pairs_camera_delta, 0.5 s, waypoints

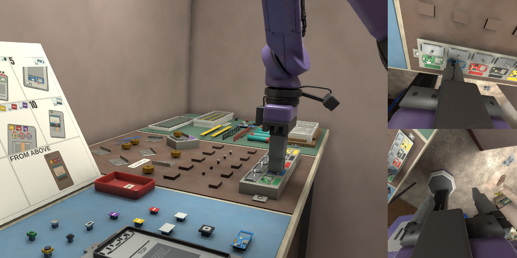R 511 -204 766, -4 98 21, 85 -8 52, 94. L 166 70 694, -3 98 21, 42 -18 89, 7. Base. Camera 252, 3 -98 -21

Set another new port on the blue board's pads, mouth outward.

R: position x=+0 y=+0 z=+0 | L: position x=+0 y=+4 z=+1 grip=-1 | base forward=+0 left=+0 turn_left=+0.0
